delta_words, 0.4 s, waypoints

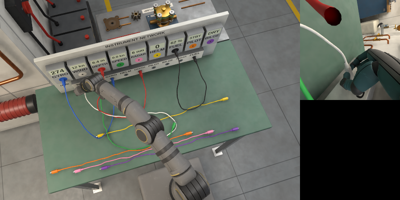R -334 1115 496, -2 86 51, -92 18 -34, 1, tips 17 29 90, 15 48 92, 6 38 52. Base. Camera 1181, -1 93 37, 100 1 0

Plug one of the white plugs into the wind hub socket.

R right 2 up 4 away 16 tipaway 1 close 1t501523485i506476479m500500500 B501500500
